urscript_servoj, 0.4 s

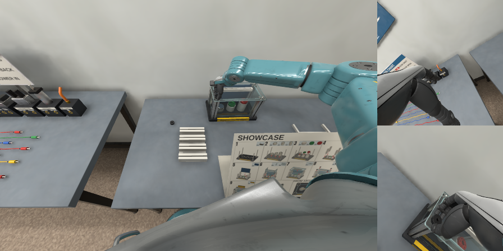R joints 88 58 -95 95 51 -61 67, 576 -351 966, 0 1 -100, 96 -29 -1, 20, tips 14 29 124, 24 64 125, 6 64 125. L joints 67 70 -18 118 77 -105 34, 423 377 1213, 0 0 -100, -100 0 0, 96, tips 15 12 123, 21 -106 124, 4 -106 125. Torso joints 342. Base. Head -20 52. Camera 127 -26 1391, 58 -21 -79, -34 -94 0
servoj([1.5408, 1.0084, -1.6530, 1.6555, 0.8930, -1.0591, 1.1651]) # right
rq_move(203) # right
set_thumb([0.014, 0.029, 0.124]) # right
set_index([0.024, 0.064, 0.125]) # right
set_middle([0.006, 0.064, 0.125]) # right
servoj([1.1702, 1.2243, -0.3201, 2.0663, 1.3494, -1.8283, 0.5953]) # left
rq_move(0) # left
set_thumb([0.015, 0.012, 0.123]) # left
set_index([0.021, -0.106, 0.124]) # left
set_middle([0.004, -0.106, 0.125]) # left
set_torso([0.342])
set_base([0.000, 0.000, 0.0000])
set_head([-0.3467, 0.9064])

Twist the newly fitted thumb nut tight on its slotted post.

servoj([1.5126, 0.7137, -1.5893, 1.4163, 0.8663, -1.6643, 1.9329]) # right
rq_move(243) # right
set_thumb([0.017, 0.045, 0.120]) # right
set_index([0.023, 0.055, 0.122]) # right
set_middle([0.006, 0.055, 0.122]) # right
servoj([1.1714, 1.2225, -0.3213, 2.0652, 1.3484, -1.8288, 0.5951]) # left
set_base([0.000, 0.000, 0.0001])
